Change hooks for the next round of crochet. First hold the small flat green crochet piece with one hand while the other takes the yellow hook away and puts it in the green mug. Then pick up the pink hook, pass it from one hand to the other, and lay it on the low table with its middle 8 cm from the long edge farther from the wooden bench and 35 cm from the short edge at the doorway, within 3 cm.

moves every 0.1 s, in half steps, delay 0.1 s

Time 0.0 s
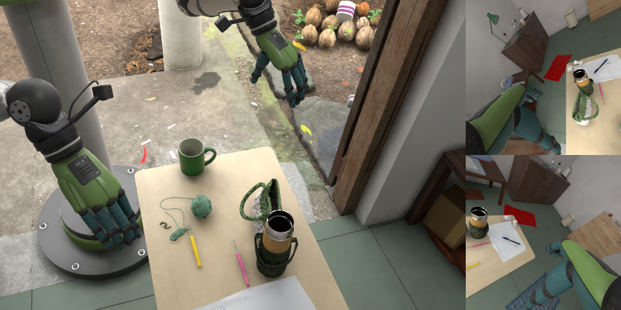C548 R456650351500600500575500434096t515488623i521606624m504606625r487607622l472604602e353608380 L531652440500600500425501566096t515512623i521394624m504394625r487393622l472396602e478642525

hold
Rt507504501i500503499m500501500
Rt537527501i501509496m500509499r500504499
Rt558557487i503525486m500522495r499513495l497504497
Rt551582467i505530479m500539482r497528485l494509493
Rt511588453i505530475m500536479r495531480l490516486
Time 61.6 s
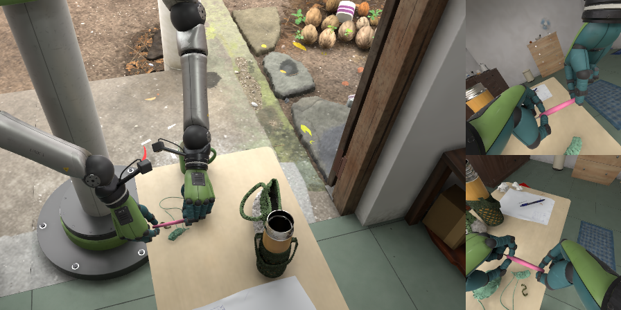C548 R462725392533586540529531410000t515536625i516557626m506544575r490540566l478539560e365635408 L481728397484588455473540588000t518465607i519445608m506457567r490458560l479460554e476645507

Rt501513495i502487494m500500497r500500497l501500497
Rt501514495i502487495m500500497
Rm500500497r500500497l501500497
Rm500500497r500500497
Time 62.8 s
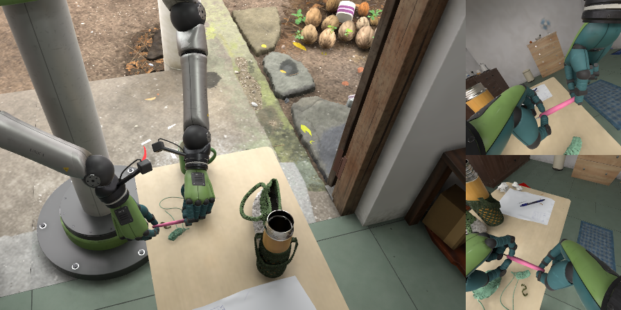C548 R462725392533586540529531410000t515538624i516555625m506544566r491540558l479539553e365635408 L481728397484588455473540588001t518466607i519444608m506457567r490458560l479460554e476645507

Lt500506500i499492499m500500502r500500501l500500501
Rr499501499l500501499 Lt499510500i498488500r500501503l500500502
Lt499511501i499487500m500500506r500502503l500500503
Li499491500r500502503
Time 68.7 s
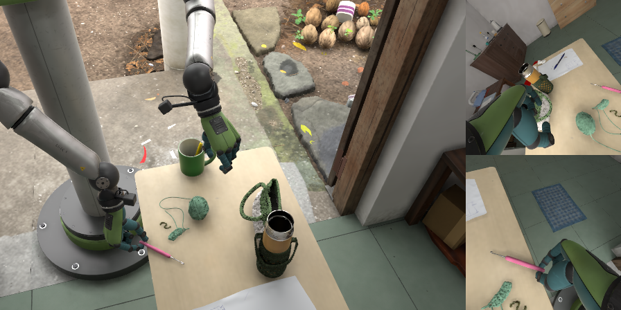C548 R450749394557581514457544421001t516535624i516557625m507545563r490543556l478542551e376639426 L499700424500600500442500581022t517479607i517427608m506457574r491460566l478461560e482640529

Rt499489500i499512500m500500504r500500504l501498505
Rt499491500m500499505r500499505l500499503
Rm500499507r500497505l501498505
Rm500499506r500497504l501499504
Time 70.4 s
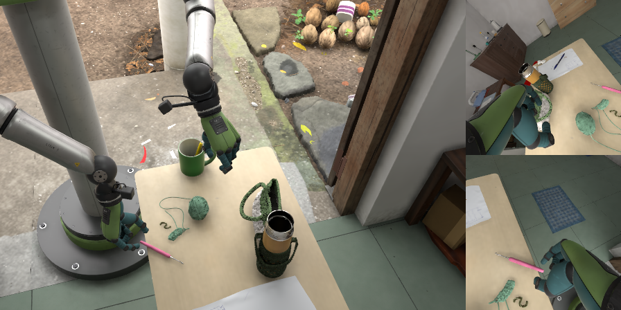C548 R450742394557581514457544421017t515524624i515569625m507544574r490541566l479539560e368640420 L499700424500600500442500581022t517479607i517427608m506457574r491460566l478461560e482640529

R500498500500500500500
hold
hold
Rt500499501i500501500
Rt500490502i500513500m499502508r500500502
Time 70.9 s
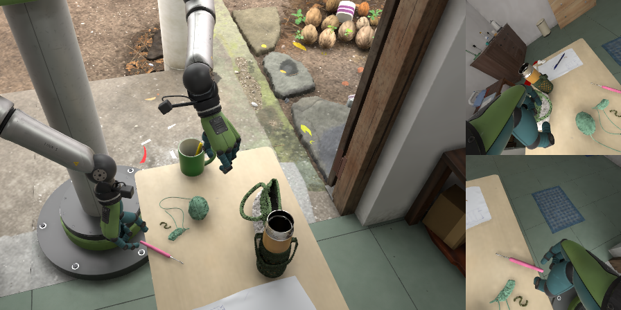C548 R450741394557581514457544421017t515524624i515569625m507544574r490541566l479539560e366641419 L499700424500600500442500581022t517479607i517427608m506457574r491460566l478461560e482640529

Rt497469500i500533496m498517529r499504520l501499510
Rt500451489i502547488m496554540r497531545l498511534
Rt500452482i503545482m497576527r496572542l493549543
Rt499469483i503528486m500570505r497583518l490584515
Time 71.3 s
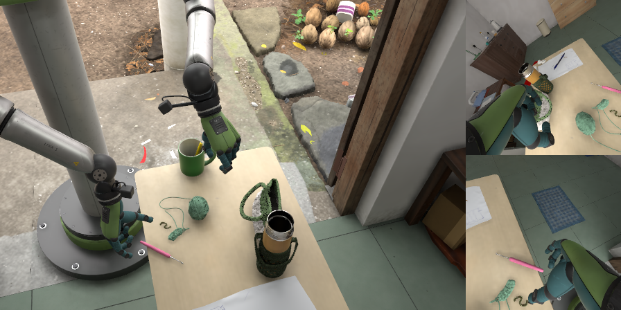C548 R450741394557581514457544421090t514486622i516609619m504575612r488554601l479541583e366641419 L499700424500600500442500581022t517479607i517427608m506457574r491460566l478461560e482640529

Rt501486489i504514491r501560495l491572492
Rt501495495m501515494r502521492l498537482
Rr501509494l501510491
R500500500499498502500r500505497l501505495
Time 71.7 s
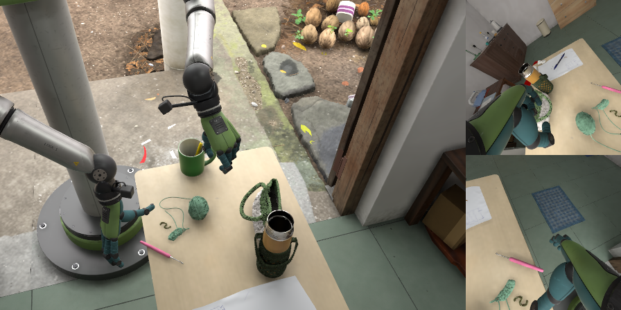C548 R450741394557581514457544421096t515464607i520629607m504630609r488626607l469621588e366641419 L499700424500600500442500581022t517479607i517427608m506457574r491460566l478461560e482640529

R497500501497490503500l500503496
R492500504494478506500
R485500508490466509500
R480500508487456513500e477494475
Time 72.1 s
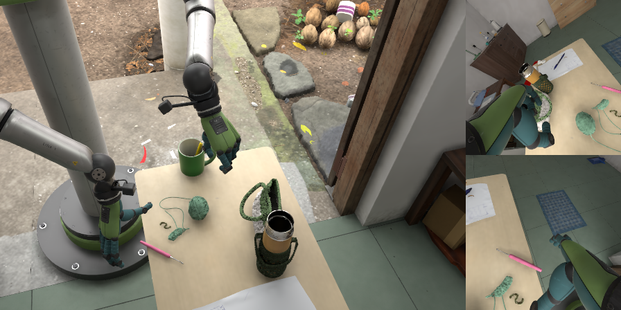C548 R448741395550584519468538414096t515464606i521630607m504631608r488631604l469625584e364640417 L499700424500600500442500581022t517479607i517427608m506457574r491460566l478461560e482640529

R480500510485452512500e478492471
R481500513485450514500
R480500514487450515500
R481500513487452513500
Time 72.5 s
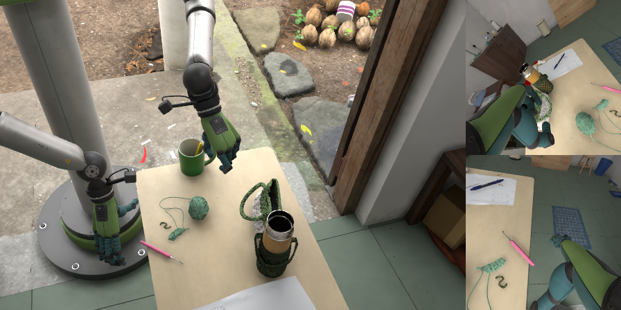C548 R443741398533591524499526403096t515464606i521630607m504631608r488631604l469625583e360639412 L499700424500600500442500581022t517479607i517427608m506457574r491460566l478461560e482640529

R481500513487452513500
R481500513487452515500e492484474
R481500513487450515500e496482473
R480500514487452515500e496484475
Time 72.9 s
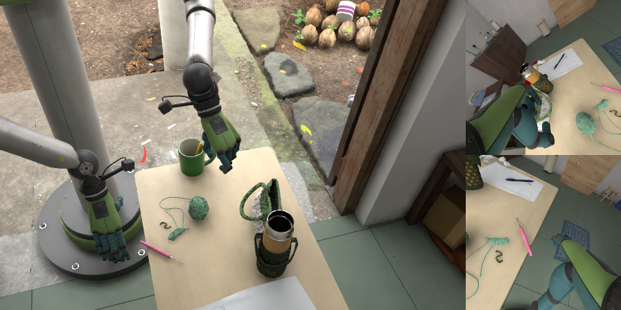C548 R438742401515596523533517407096t515464606i521630607m504631608r488631604l469625583e358636406 L499700424500600500442500581022t517479607i517427608m506457574r491460566l478461560e482640529

R480500514485452514500e497484478
R482500515485452512500e501484479
R480502516487450513500
R480502514487450515500
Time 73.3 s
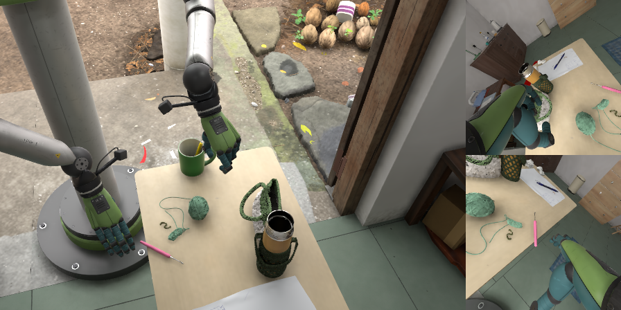C548 R434742403500599515560512421096t515464606i521630607m504631608r488631604l469625583e358633403 L499700424500600500442500581022t517479607i517427608m506457574r491460566l478461560e482640529

R480502514487452515500
R480502514487454513500e492496493
R482506515488460511500e484506503
R485512512490468509500e491510508
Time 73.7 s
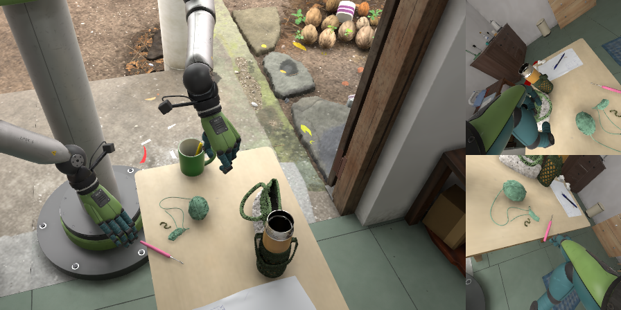C548 R428743406486599500584512448096t515464606i521630607m504631608r488631604l469625583e356631400 L499700424500600500442500581022t517479607i517427608m506457574r491460566l478461560e482640529

R494514506496482505500
R499512502499494502500
hold
hold
